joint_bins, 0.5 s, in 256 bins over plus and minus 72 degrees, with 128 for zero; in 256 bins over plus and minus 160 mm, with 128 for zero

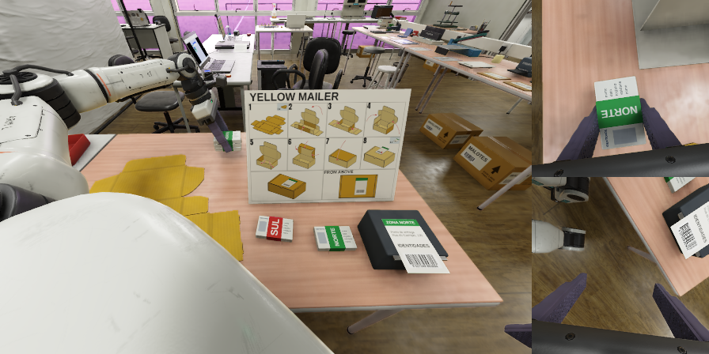R joints -22 147 44 139 -59 55 -14, 309 -159 929, 16 0 -99, 99 0 16, 110. L joints 110 82 -112 77 -71 76 -52, 468 538 855, 25 -24 -94, -69 -73 0, 58. Torso joints 269. Base. Head 42 44. Camera 131 55 1241, 53 48 -70, 67 -74 0

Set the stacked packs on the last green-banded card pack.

128 128 128 128 128 128 128 219 131 141 132 144 121 133 134 96 128 128 128 128 128 128
